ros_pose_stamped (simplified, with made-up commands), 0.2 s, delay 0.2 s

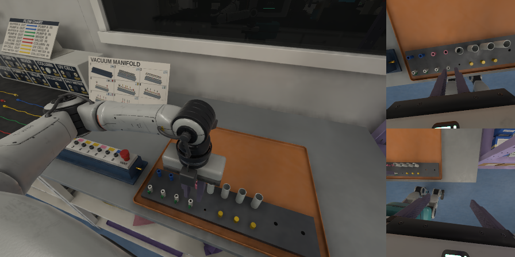R 307 -316 405, 0 0 -100, 0 -100 0, 128. L 337 134 98, 0 0 -100, 13 -99 0, 24. Base. Head 27 42. Camera 145 38 535, 66 34 -67, 45 -89 0
right_pose: {position: {x: 0.3070, y: -0.3160, z: 0.4047}, orientation: {x: 1.000, y: -0.001, z: 0.000, w: 0.001}}
right_gripper: {position: 0.1280}
left_pose: {position: {x: 0.3368, y: 0.1342, z: 0.0976}, orientation: {x: -0.998, y: -0.067, z: 0.000, w: 0.002}}
left_gripper: {position: 0.0245}
base: {forward: 0.0000, left: 0.0000, turn_left: 0.000}
head: {pan: 0.470, tilt: 0.733}

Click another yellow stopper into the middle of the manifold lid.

right_pose: {position: {x: 0.3070, y: -0.3161, z: 0.4047}, orientation: {x: 1.000, y: -0.001, z: 0.000, w: 0.000}}
left_pose: {position: {x: 0.3473, y: 0.0576, z: 0.0705}, orientation: {x: -0.998, y: -0.066, z: -0.002, w: -0.001}}
head: {pan: 0.472, tilt: 0.733}
